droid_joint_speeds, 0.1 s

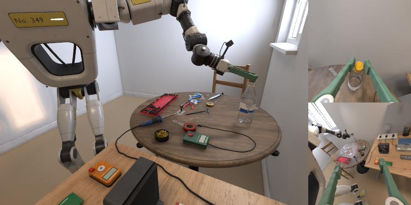R joints 90 52 -28 138 -65 18 -67, 421 -98 485, 9 88 -47, 95 -23 -24, 124. L joints 35 100 -55 102 2 -54 -50, 461 873 234, 51 76 -40, 83 -55 0, 30. Torso joints 450. Camera 991 287 415, -90 21 -39, 25 96 -7

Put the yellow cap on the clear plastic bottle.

[0.00, -0.01, 0.00, 0.00, 0.00, 0.00, 0.00, 0.00, 0.27, 0.09, 0.23, -0.19, -1.06, 0.77, 0.49, 1.00, 0.000]
